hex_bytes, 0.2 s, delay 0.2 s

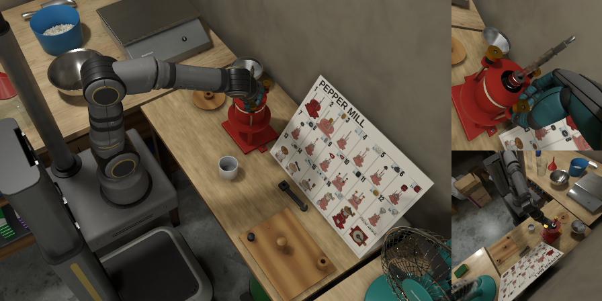R 73 984 865, 0 100 0, 55 1 84, 20, tips 13 22 105, 18 55 106, 3 55 106. Base. Camera 1183, 0 81 58, 100 0 0

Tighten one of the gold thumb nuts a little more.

7FE8067FD7E980A954F6080A8AC7C480178A7CD7FE7C07E1800800800
